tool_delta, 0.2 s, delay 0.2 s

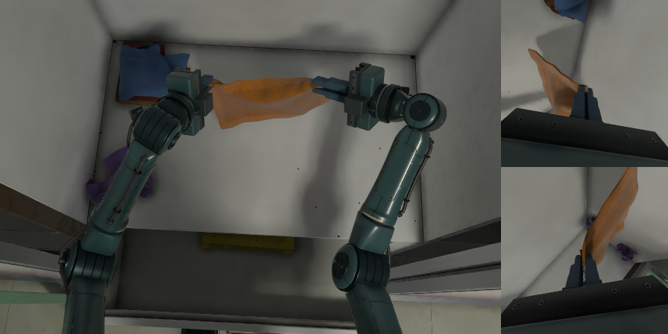R 145 860 406, -78 43 45, 8 78 -61, 7. L -76 867 413, 32 64 70, -2 -73 68, 3. Base. Camera 1916, 1 96 27, 100 -1 0

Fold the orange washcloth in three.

R507504505504487515498 L499511495498510508497 B500500500
